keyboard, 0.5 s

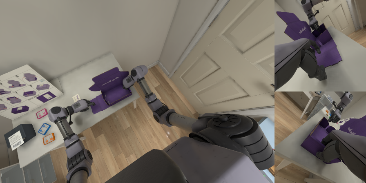R -77 745 284, -12 99 6, -86 -7 -50, 3, tips 15 39 123, 21 57 125, 5 58 125, -12 43 56, -28 40 51. L -379 755 121, 21 96 17, -76 27 -59, 27, tips 15 -18 108, 24 -75 110, 5 -44 74, -11 -40 66, -27 -38 60. Base. Camera 1583, 0 95 32, 100 0 0

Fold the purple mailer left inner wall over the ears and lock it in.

R> k1 j2 x3 L> d1 f17 w1 i1 l2 x1
